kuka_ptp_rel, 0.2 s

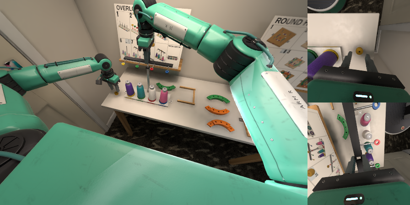R joints 97 -13 -82 54 -87 99 158, 612 193 267, -1 1 -100, -100 -1 1, 22. L joints 75 69 -86 106 82 -82 26, 532 418 55, -1 0 -100, 18 98 -1, 42. Torso joints 564. Base. Camera 126 23 585, 56 16 -81, 27 -96 0

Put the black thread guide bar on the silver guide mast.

R: PTP_REL {A1 -0.31, A2 0.30, A3 -0.13, A4 0.97, A5 -0.08, A6 -0.22, A7 0.64}
R: GRIP(0.0)
